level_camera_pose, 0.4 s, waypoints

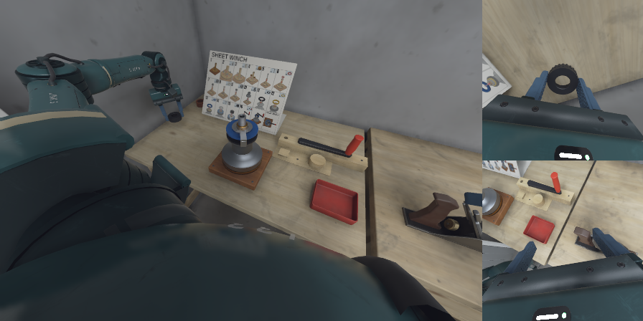R 457 247 139, -11 75 65, 99 0 16, 110. L -292 398 611, 1 100 0, -89 1 -46, 55. Base. Head 41 49. Camera 496, 0 75 66, 100 0 0
R614562285489575565599500516110 L427600403501600500411501454055 B500500500 E500500

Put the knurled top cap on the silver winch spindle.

L462582392501600500441500420045
